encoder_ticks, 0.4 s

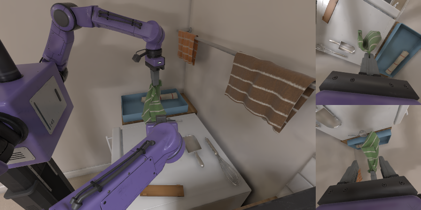R joints 107 65 69 105 -14 -54 -57, 518 -130 274, 12 87 -48, -99 14 -1, 61. L joints 151 -11 15 75 28 -88 59, 546 82 342, 0 0 -100, -27 96 0, 3. Torso joints 814. Base. Camera 430 -536 644, 16 81 -57, 98 -22 -2
3263,2785,2838,3247,1885,1439,1405,61,3767,1927,2221,2904,2362,1046,2723,3,814,0,0,2048

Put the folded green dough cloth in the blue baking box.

3182,2758,2911,3244,1993,1529,1289,61,3770,1910,2204,2902,2386,1043,3190,0,815,0,0,2048
